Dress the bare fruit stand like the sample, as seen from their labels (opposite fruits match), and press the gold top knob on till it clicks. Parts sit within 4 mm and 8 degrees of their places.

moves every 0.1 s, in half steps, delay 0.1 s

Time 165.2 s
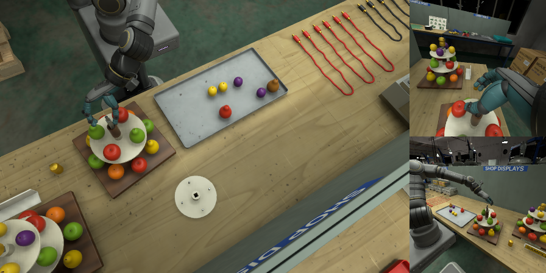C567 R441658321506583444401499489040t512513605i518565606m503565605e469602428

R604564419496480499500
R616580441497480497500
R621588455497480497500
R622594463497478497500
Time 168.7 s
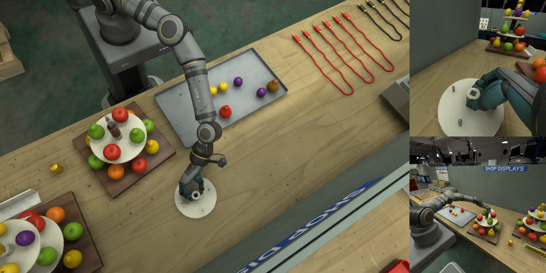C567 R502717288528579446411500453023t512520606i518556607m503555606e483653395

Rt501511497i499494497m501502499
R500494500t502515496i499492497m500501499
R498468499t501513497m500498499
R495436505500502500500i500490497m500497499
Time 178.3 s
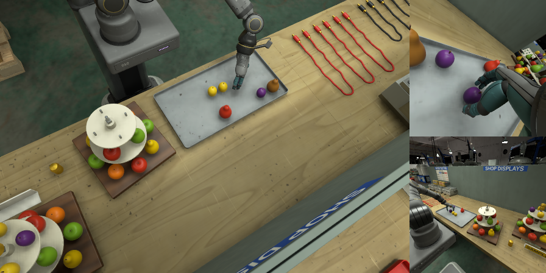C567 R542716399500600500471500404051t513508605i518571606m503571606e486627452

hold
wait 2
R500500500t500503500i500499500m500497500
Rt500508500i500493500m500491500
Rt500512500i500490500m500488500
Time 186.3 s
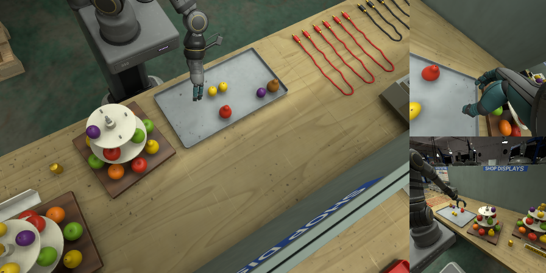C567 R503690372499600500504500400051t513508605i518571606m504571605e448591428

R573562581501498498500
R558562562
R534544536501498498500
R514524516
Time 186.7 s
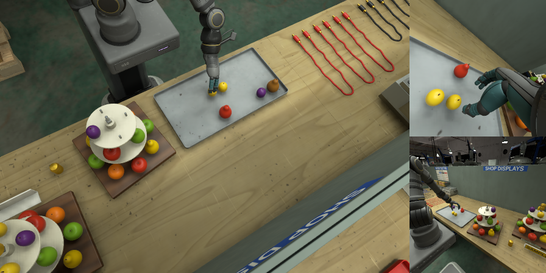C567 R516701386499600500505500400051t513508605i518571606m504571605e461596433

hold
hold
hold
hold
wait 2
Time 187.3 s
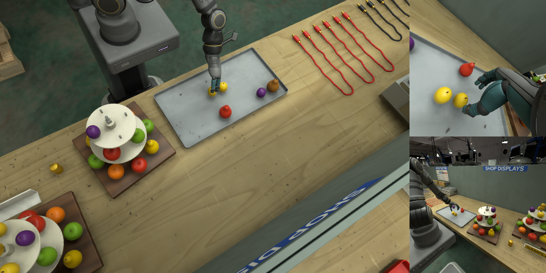C567 R517703387500600500506500400051t513508605i518571606m504571605e464598434

R499498498
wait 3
R499524498
R501548498
R501566498
R501564498
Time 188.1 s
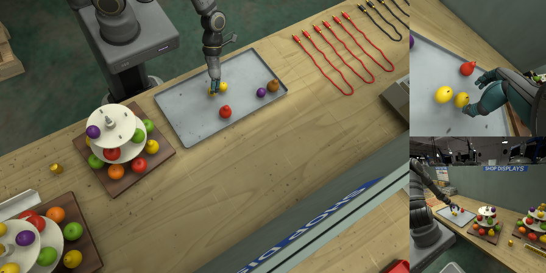C567 R517706387500600500506500400051t513508605i518571606m504571605e466599434

R498550499
R498534499
R498518499
R499508498
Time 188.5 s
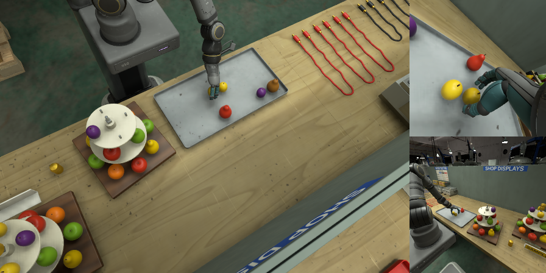C567 R517715387499600500506500400051t513508605i518571606m504571605e473605436

hold
hold
hold
Rt500506500i500495500m500494500
R499500498t500512500i500490500m500489500
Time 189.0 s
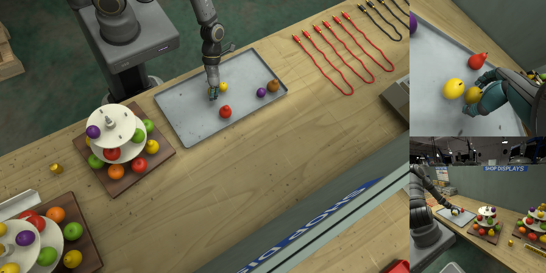C567 R517716387500600500506500400051t513508605i518571606m504571605e473605436

Rt500513500i500489500m500488500
Rt500511500i500488500m500488500
Rt500508500i500487500m500490500
R498496499t500502499i499498499m500499499
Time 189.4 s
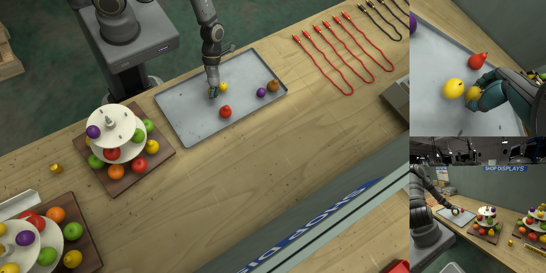C567 R517716387500600500506500400030t513517605i518560606m503559606e473605436

R498468499t500509497i499498498m500500498
R493434496500502500500t501515496i499496498m500499498
R471402477500508500500i500494499m500497499
R446388456500518500500i500491498m500494498
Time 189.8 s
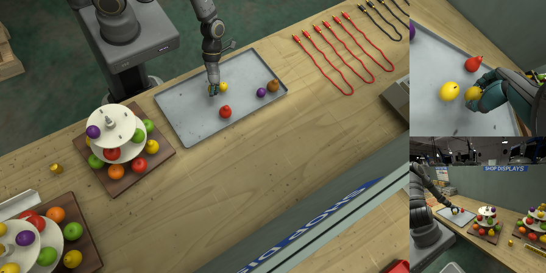C567 R516710386500600500505500400029t513519604i518560606m503561605e470603435

R422388437500526500500
R410392427500530500500
R402396425502530501500m501495499
R401396425502530501500
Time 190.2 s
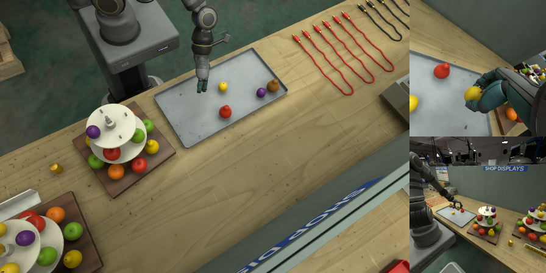C567 R504691377501600500491500400029t513519604i518560605m503560605e454593431

R399398424499530502500
R395402423499532502500
R391408422499532502500
R385414422500532500500
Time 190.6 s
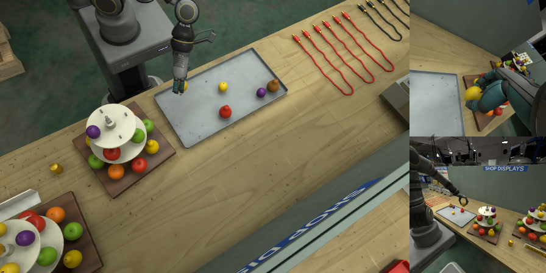C567 R487674364501600500474500403029t513518604i518560605m504560605e436589428

R378426425499530502500
R369438426499530502500
R364456431499530502500
R358470436499532502500e461504506
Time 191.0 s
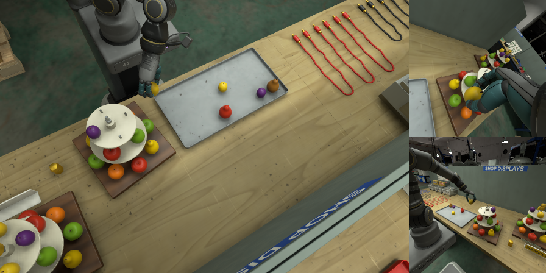C567 R466662352501600500458501409029t513518604i518560605m504560605e424589429

R355486439499532502500e470504502
R356496443499530502500e484502500
R374514453500526500500
R402526463500522500500
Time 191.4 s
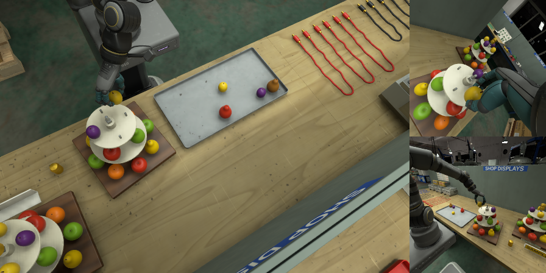C567 R442660342500600500442501419029t513518604i518560605m504560605e418589430

R440524477
R472514488499508502500
hold
hold
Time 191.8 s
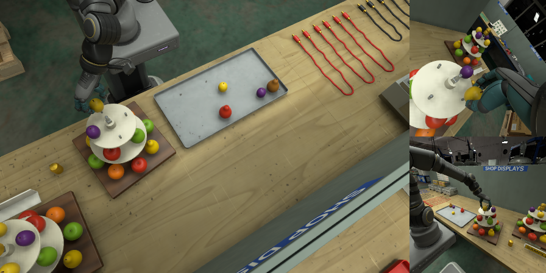C567 R432663338500600501436501424029t513518604i518560605m504560605e421589429

hold
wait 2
R502502499
hold
hold
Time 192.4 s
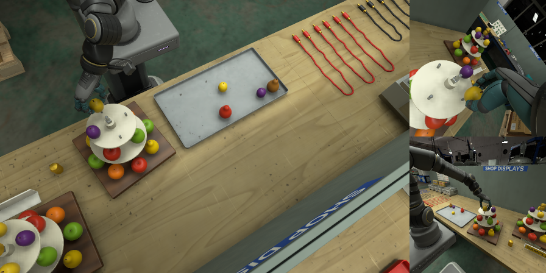C567 R432663338500600500435500424029t513518604i518560605m504560605e421589428

hold
R502504501
R504508501502500501500
R504514501
R502518501
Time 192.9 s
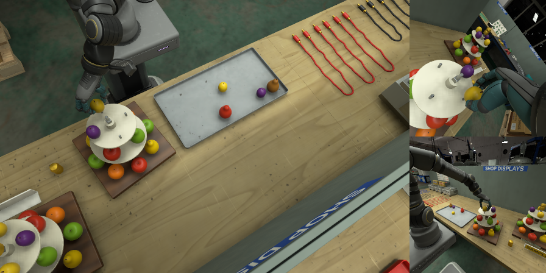C567 R433664338500600501435500424029t513518604i518559605m504560605e422589428

R501522498
R499522498
R499518498
R501514498
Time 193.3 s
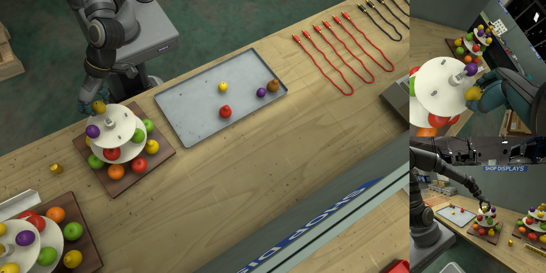C567 R433667338500600501435501424029t513518604i518559605m504560605e424589427

R500508500
hold
hold
hold
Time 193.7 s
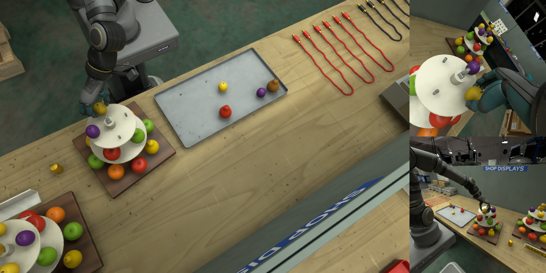C567 R433669338500600501435501424029t513518604i518559605m504560605e426589427

Rt501506499i499496499m500497499
R499498498t500501500i500499500m500499500
Rt500499500i500501500m500501500
Rt500499500i500502500m500502500
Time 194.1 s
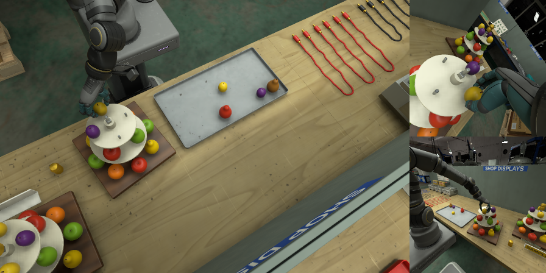C567 R433669338500600501435501424031t513517604i518560605m504560606e425589427

Rt500498500i500503500m500503500
R501494498t500498500i500503500m500503500
R502468499t500492500i500508500m500508500
R508438502t500492500i500509500m500508500
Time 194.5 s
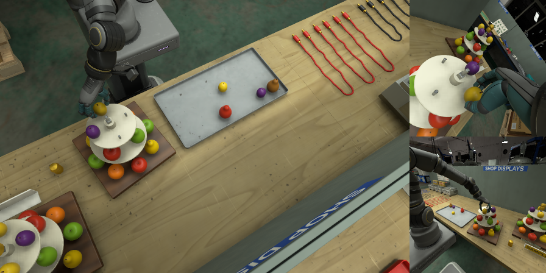C567 R433668338500600501435501424036t513515604i518563606m504564606e425589427

R536420518500492500500
R570418538500484500500
R606440559500478500500e452508516
R626464570500474500500
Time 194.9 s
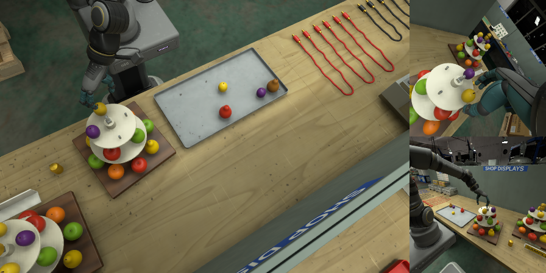C567 R440656342500600501439500420051t513508604i518572606m503571606e418589430

R634488577500472500500i499500500
R638502578500472500500
R638518580502472501500
R636530577502472501500
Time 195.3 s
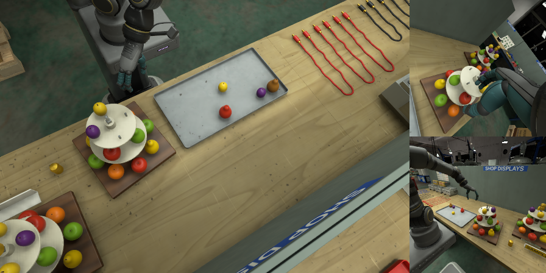C567 R462653355499600500453499412051t513507604i518572605m503571606e415590431

R632544576502472499500
R629556573501472498500
R624570570501472498500
R621582567501472498500
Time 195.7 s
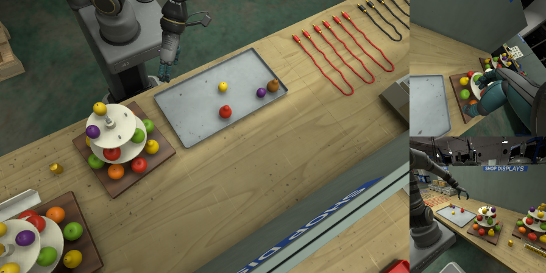C567 R484661368499600500467500406051t513507604i517572605m503571606e424589430

R615592565501472498500
R611598562501472498500
R606602561501472498500
R604604558502472499500e610530516
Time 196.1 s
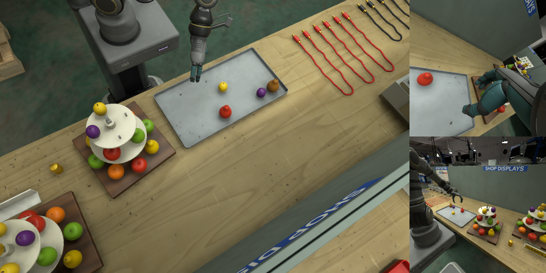C567 R504676379499600499483499401051t513507604i517572605m503571606e440589430

R602604558501472498500
R599602555501472498500
R583596546501476498500
R561586534501480496500
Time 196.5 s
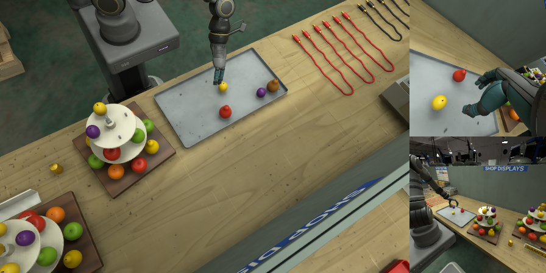C567 R521693389499600500499500400051t513507604i517572605m503571606e459595433

R534560518
R515530506501494498500
hold
hold
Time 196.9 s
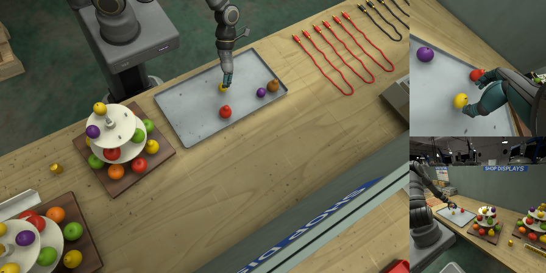C567 R527703392500600500505500400051t513507604i517572605m503571606e469601435

R499500498
hold
hold
hold
R497498497
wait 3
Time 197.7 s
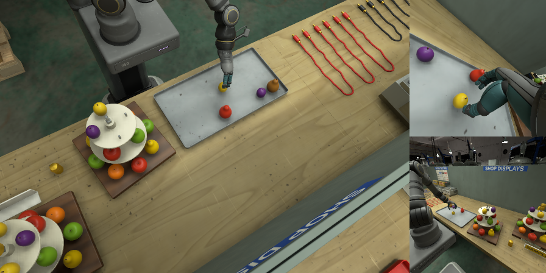C567 R527703392500600500506500400051t513507604i517572605m503571606e469601434

hold
R498524499
R498548499
R498564499
R499562498
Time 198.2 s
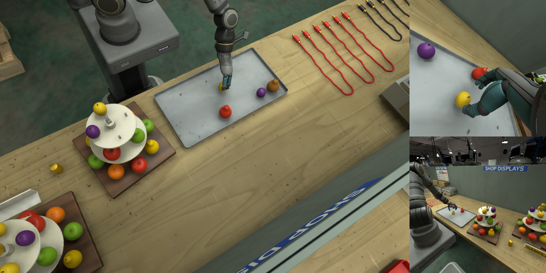C567 R527707392500600500506500400051t513507604i517572605m503571606e470603435

R499550498
R499536498
hold
hold
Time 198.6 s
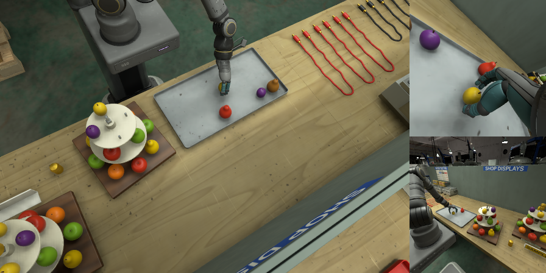C567 R527716392500600500506500400051t513507604i517572605m503571606e476608436

hold
R498500499
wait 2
R499500498t500506500i500495500m500494500
Rt500512500i500489500m500489500
R499502498t500512500i500488500m500488500
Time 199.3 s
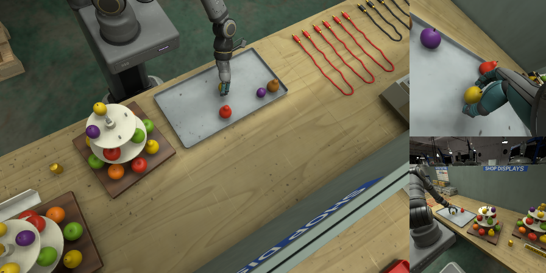C567 R527716392500600500506500400049t513508604i517571606m504570606e477608436

Rt500511500i500488500m500487500
Rt500510500i500487500m500487500
R500494500t500502499i500498499m500499499
R498468499t500508498i500497498m500500498
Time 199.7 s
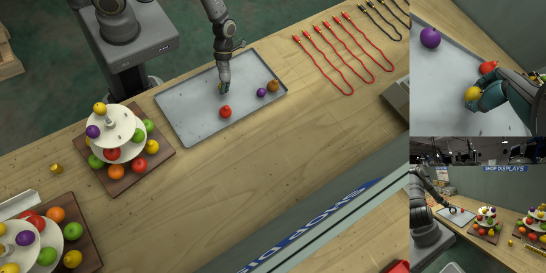C567 R527716392500600500506500400029t513516605i518559606m503558607e477609436

R495436495t501515496i500496497m500499497
R475404477t501514497
R452390456t501513497i500491498m500494498
R431388435500502500500
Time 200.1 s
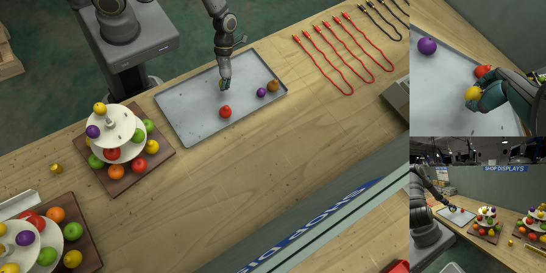C567 R526708391500600500506500400029t513518604i518560605m503560605e471603435

R420392424
R414398420
R411400417500502500500
R411402417
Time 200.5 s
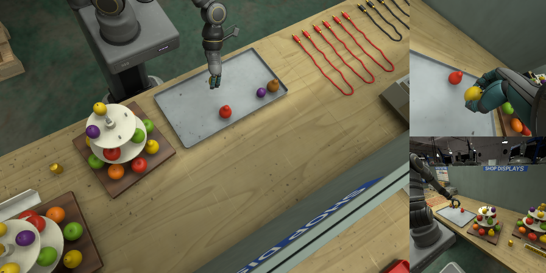C567 R514690380501600500505500400029t513518604i518559605m503559605e454593430

R409404417500504500500
R406410414
R402416411499504502500
R400428404
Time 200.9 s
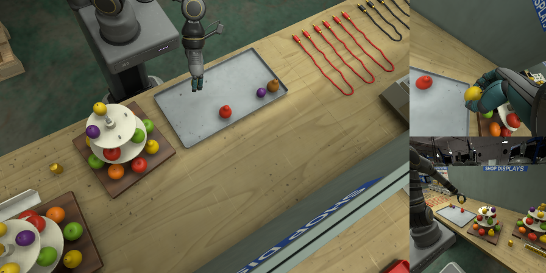C567 R499673366501600500504500400029t513518604i518559605m503559605e436589428

R397438401
R392454397499502502500
R390464397500504500500
R386478394
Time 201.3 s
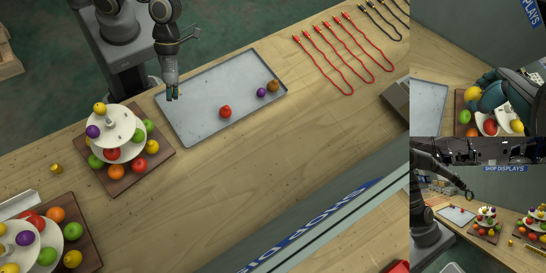C567 R482662350500600500502500400029t513518604i518559605m503559605e427588429

R386488394
R386496394499502502500
R392502397
R407514410498502501500
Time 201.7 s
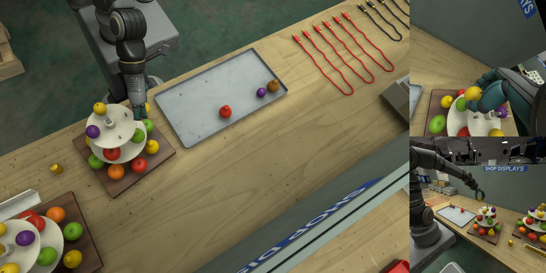C567 R463660332501600501501501400029t513518604i518559605m503559605e429589426

R427526428
R454524456
hold
R493506494
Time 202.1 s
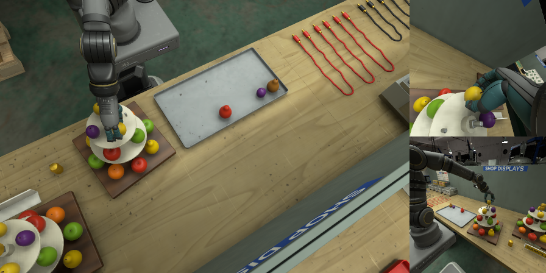C567 R449663319500600500500500400029t513518604i518559605m503559605e439590419

hold
hold
R501500498
hold
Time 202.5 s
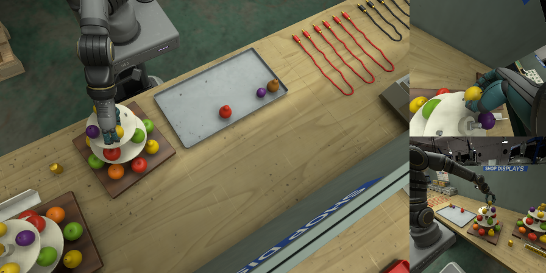C567 R448663319500600500500500400029t513518604i518559605m503559605e439591419

R500500500502500501500
R500506500507500504500
R502512501509500505500
R502518499e522508487
R500520500
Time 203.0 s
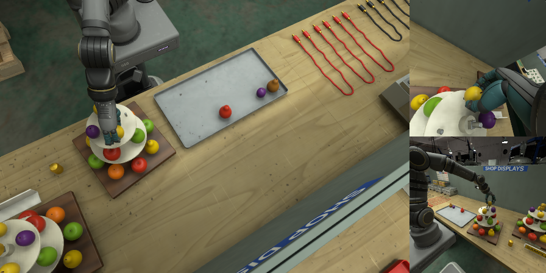C567 R449665319498600503500503400029t513518604i518559605m503559605e441591418

R500522500
R500520500
R502516501
R502510501
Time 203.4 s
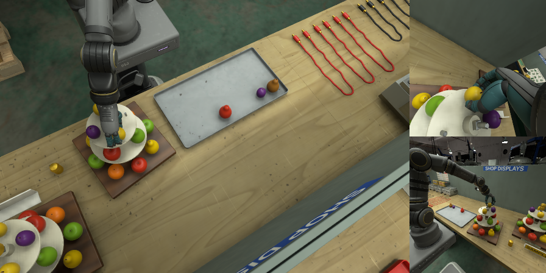C567 R449668319498600504500504400029t513518604i518559605m503559605e443592416

R500506500
hold
hold
Ri499492498m501495499
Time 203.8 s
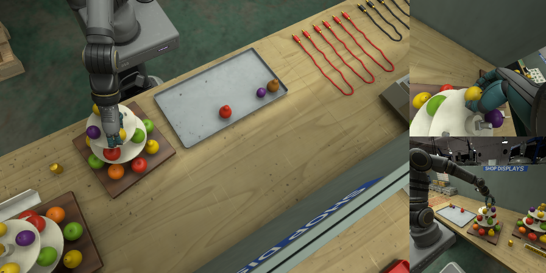C567 R449669319498600504500504400029t513518604i518559605m503559605e443592416

hold
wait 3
R500500500
hold
hold
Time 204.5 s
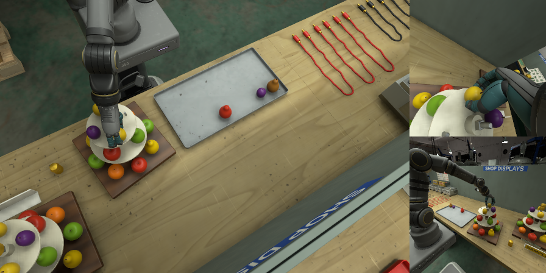C567 R449669319498600504500504400029t513517604i518559605m504559605e443592416

R500498500t501510498i499494499m500496499
Rt500503500i500498500m500499500
Rt500499500i500501500m500501500
Rt500499500i500501500m500501500
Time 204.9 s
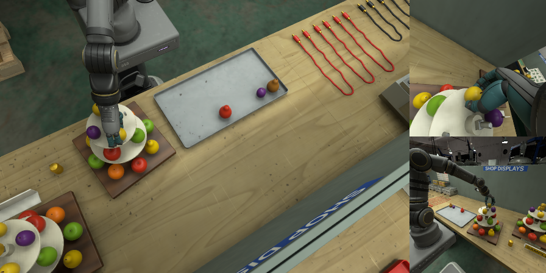C567 R449669319498600504500504400030t513517605i518560605m503559606e443592416

Rt500498500i500502500m500502500
R501494498t500498500i500502500m500503500
R504468499t500495500i500506500m500507500
R515440504t500492500i500509500m500510500
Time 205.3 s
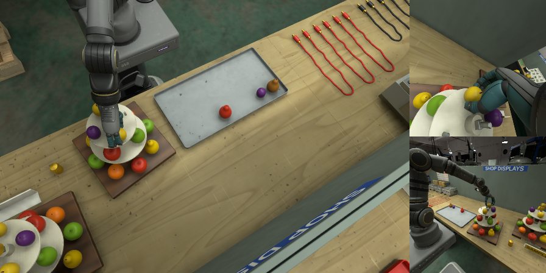C567 R449669319498600504500504400035t513514605i518562605m503562606e443592416

R553438527i500508500
R591454552t500496500
R623478572500498500500
R635490581
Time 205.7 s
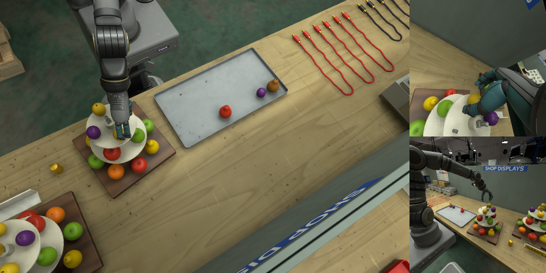C567 R459660325498600504500504400051t513508605i518571605m503571606e440590421

R639498582
R639500584499498498500
R639506582
R639512582499498498500
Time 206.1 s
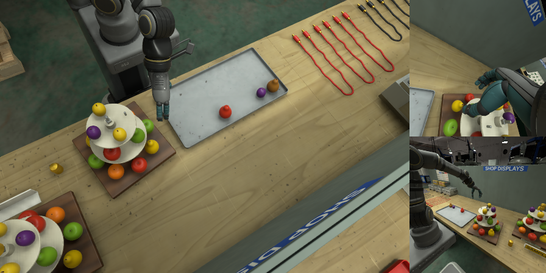C567 R482659339498600503501503400051t513507605i518571605m503571606e437589425

R637522582
R637532582500498500500
R633540581e584524525
R632550578499496498500
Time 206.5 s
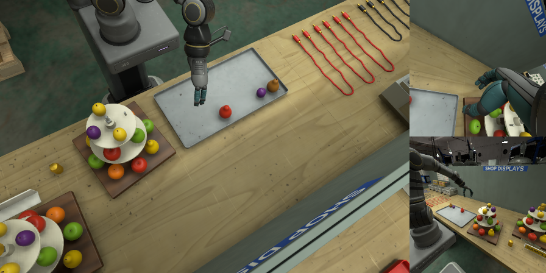C567 R505663353498600502502502400051t513507605i518571605m503571606e446591428

R628560577
R625570574
R621576573
R619582571499498498500
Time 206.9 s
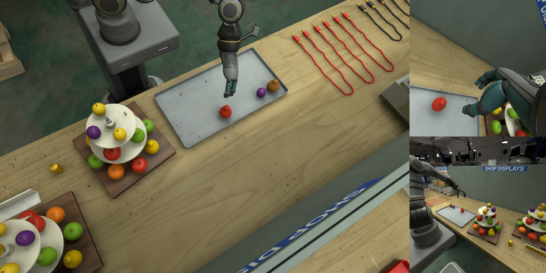C567 R527673366499600501503501400051t513507605i518571605m503571606e461597432

R619584571
R618584570499496498500
R618584570
R610582566
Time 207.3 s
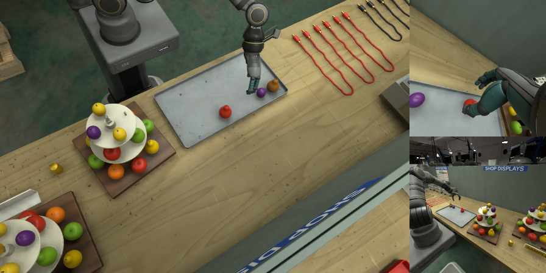C567 R548687378499600501504501400051t513507605i518571605m503571606e477609436

R593582555499498498500
R570574540
R540552521
R518526509501498498500
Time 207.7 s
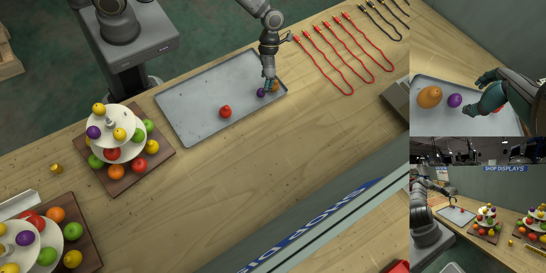C567 R563701387500600500505500400051t513507605i518571605m503571606e488625437

hold
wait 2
R499498498
hold
hold
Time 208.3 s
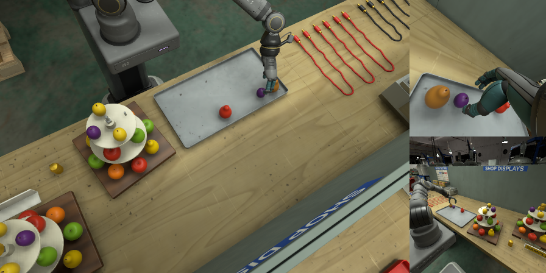C567 R564703388500600500506500400051t513507605i518571605m503571606e490629437

R497496497
hold
R499496498
hold
hold
